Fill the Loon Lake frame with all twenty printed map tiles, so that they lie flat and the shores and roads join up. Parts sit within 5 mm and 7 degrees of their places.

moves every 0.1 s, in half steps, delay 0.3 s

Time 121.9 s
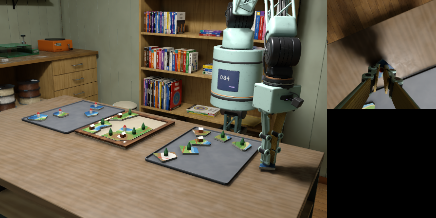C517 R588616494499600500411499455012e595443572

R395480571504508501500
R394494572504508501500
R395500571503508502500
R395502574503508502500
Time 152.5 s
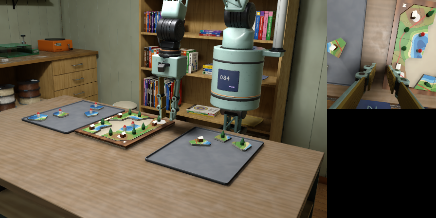C517 R509607571499600501413499549036e534414611

R579502414497432498500
R572504424497438498500
R560508435497448498500
R540508457497466498500
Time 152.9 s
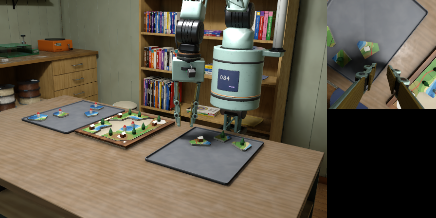C517 R527607552499600501400499499036e549417600

R519504476497482498500
R506502492
hold
hold
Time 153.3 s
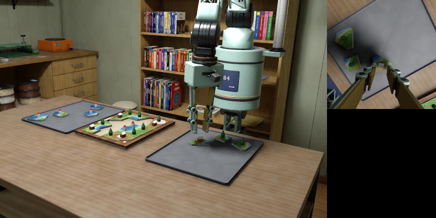C517 R538609540499600501406499466036e559421593

hold
R500506500
R500514500
R500530500
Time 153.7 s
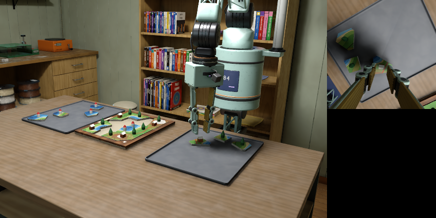C517 R538609540500600500406500465036e559421593

R500540500
R500536500
R498520499
hold
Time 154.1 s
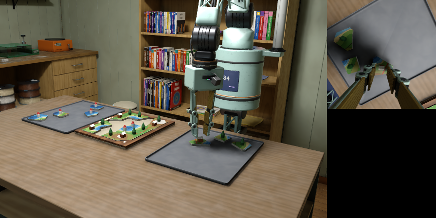C517 R538613540500600500406500465036e558423591

R500502500
hold
R502500501500500500465
hold
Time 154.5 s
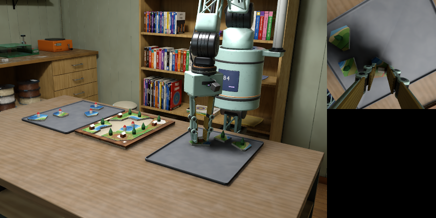C517 R538617539500600500406500465036e557427589

hold
hold
hold
hold
hold
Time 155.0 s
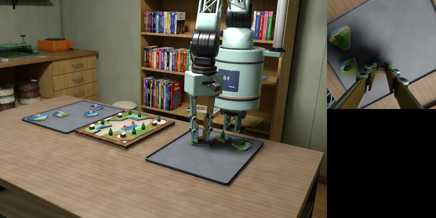C517 R538617540500600500406500465027e557427589

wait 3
R495486504500504500500
R490472510500512500500
R477454526500530500500
R464448538500550500500
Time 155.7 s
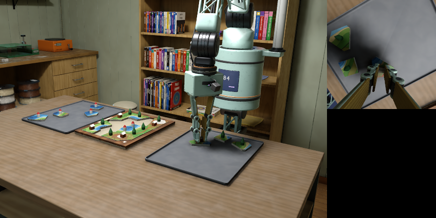C517 R538617540500600500406500465017e557427589

R451450553501564498500
R445464559501572498500
R441482561503576499500
R441494561503578499500
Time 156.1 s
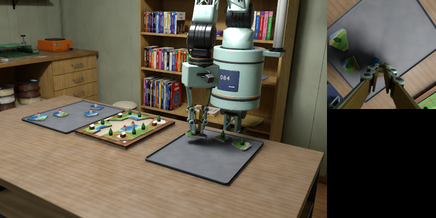C517 R534609544499600499401499486017e555420595

R442500562503578499500
R442502562503578499500
R442500562502578501500
R441500561502576501500
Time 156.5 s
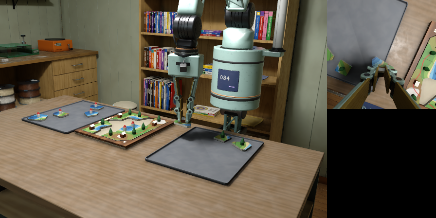C517 R522604557500600499408501540017e546413604

R442500562502576501500
R442500562502576501500
R443500561503578502500
R442500562504578501500
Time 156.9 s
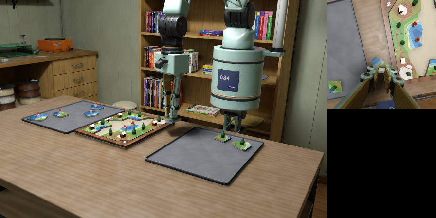C517 R509604570501600499445501584017e536412612

R442500562503578499500
R443502561502576501500
R450508555502568501500
R456518545502558501500
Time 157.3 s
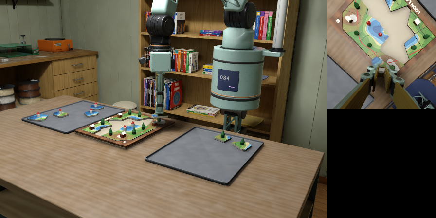C517 R497604583500600499500501600017e526411620

R469528530502538501500
R484534516502520501500
R495532507
R499524502
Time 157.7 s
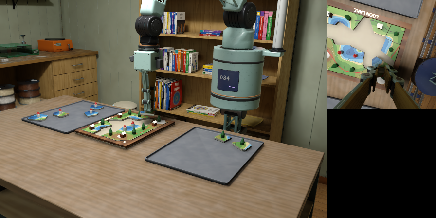C517 R486606595501600499548500588017e517412627

R501510498501500503500
R501504498
hold
hold
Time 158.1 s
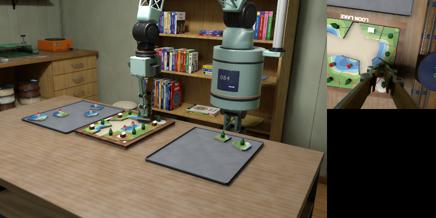C517 R484612597501600500556500583017e513417626

hold
R499504502
R499510502
R500514500
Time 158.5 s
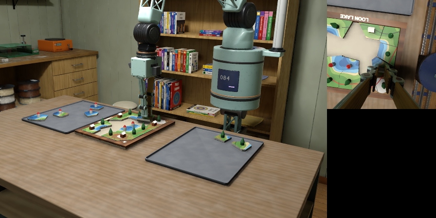C517 R484613597500600500556500583017e513417626

R502514501
R503512502
hold
hold
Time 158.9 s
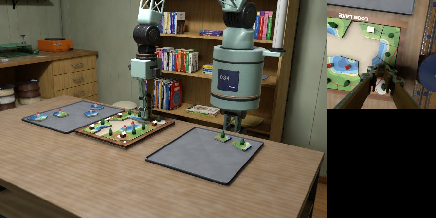C517 R484615597500600500556500583017e512419625

hold
hold
R500502500500500500515
hold
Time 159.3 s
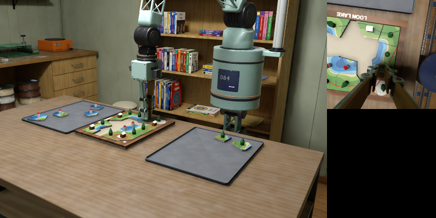C517 R485616598500600500556500583017e512420624

hold
hold
hold
hold
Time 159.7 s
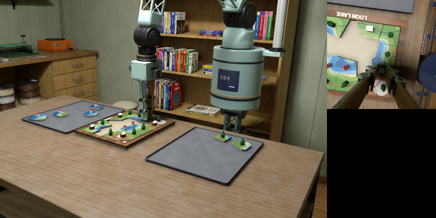C517 R485616598500600500556500583031e512420624

R500486500
R497474501
R493462503500500500497
R483462507500502500500
R458470515500506500500
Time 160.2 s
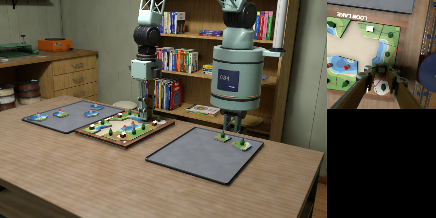C517 R484614597500600500556500583032e512419625

R430482524500508500500
R408498531501508498500
R396500537500510500500
R389500540500512500500
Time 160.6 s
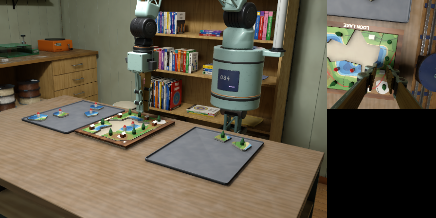C517 R478607600499600500558501581029e513414630

R388500539499512502500
R388502539501512503500
R389502540501512503500
R389502540501510503500
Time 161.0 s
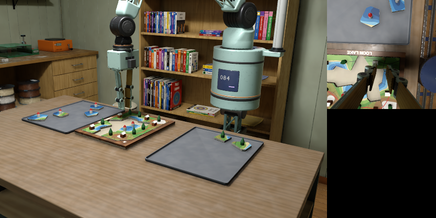C517 R456607608502600500564499577029e501417639

R392504540501510506500
R401506534501510506500
R417508528499510504500
R446508518
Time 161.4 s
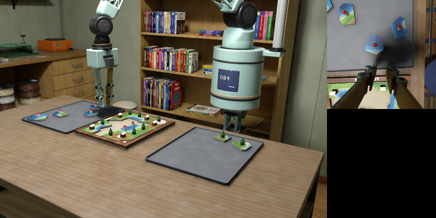C517 R433607616502600500570499571029e489424649

R472506509501502506500
hold
R497502501
R500500500
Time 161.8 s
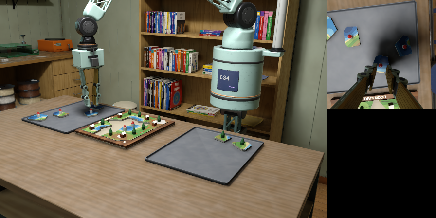C517 R418609621502600499574499567029e481431655

hold
hold
hold
R500506500
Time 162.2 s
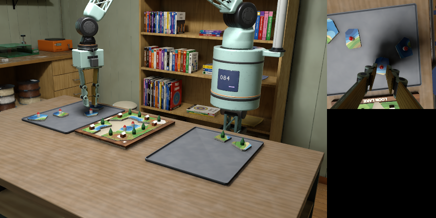C517 R417609621500600500574500567029e481431655

R501516498
R501530498
R500538500
R500534500
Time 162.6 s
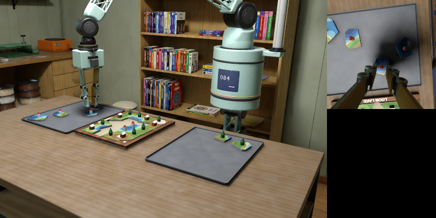C517 R417610621500600500574500567029e481431654

R500522500
hold
hold
hold
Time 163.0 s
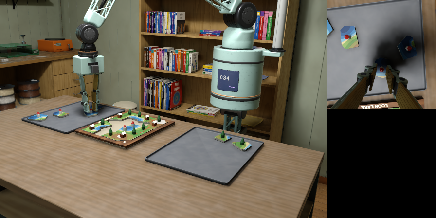C517 R417617621500600500574500567029e479436653

R500500500500502500471
hold
hold
hold
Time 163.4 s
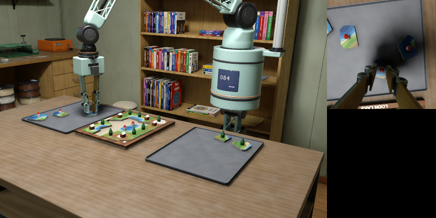C517 R417617621500600500574500567029e479437653

hold
hold
hold
hold
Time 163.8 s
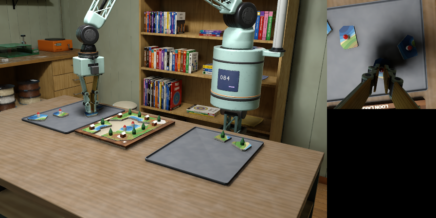C517 R417617621500600500575500566013e479437653

R503486499500494500500
R507472497500486500500
R516454491500468500500
R525448485501448498500
R534450482501430498500
R538464480501422498500
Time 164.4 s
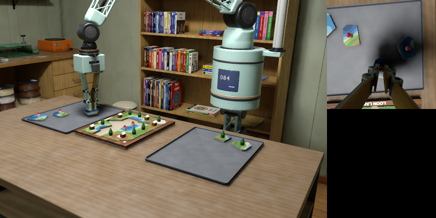C517 R418613621499600500570501572012e480434653

R539482479501418498500
R539494479501418498500
R540500477499416497500
R539500479499416497500
